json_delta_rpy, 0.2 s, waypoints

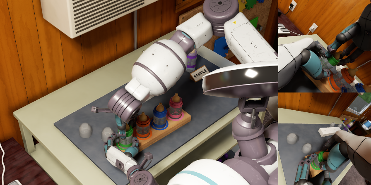R 642 -29 123, 1 1 -100, 62 -79 -1, 42, tips 21 25 153, 30 88 155, 6 88 154. L 636 -22 74, 59 -78 -22, -80 -60 0, 44, tips 22 -25 153, 30 -89 155, 6 -90 155. Base. Camera -217 691 1269, 56 -51 -66, -67 -74 1

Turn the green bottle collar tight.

{"right": {"position": {"x": 0.4, "y": -0.2, "z": -1.3}, "rotation": {"roll": -1.0, "pitch": 0.3, "yaw": -24.0}, "grip": 0.23, "thumb": {"thumb_x": 2.8, "thumb_y": 32.1, "thumb_z": -9.0}, "index": {"index_x": -1.0, "index_y": -22.4, "index_z": -6.0}, "middle": {"middle_x": 0.7, "middle_y": -11.4, "middle_z": -3.2}}, "left": {"position": {"x": -0.2, "y": -0.3, "z": 1.0}, "rotation": {"roll": -0.2, "pitch": 0.1, "yaw": -0.1}, "grip": 0.25, "thumb": {"thumb_x": 4.5, "thumb_y": -33.1, "thumb_z": -9.0}, "index": {"index_x": -1.1, "index_y": 21.8, "index_z": -5.8}, "middle": {"middle_x": 0.2, "middle_y": 12.0, "middle_z": -3.9}}, "base": {"forward": 0.1, "left": 0.7, "turn_left": -0.1}}
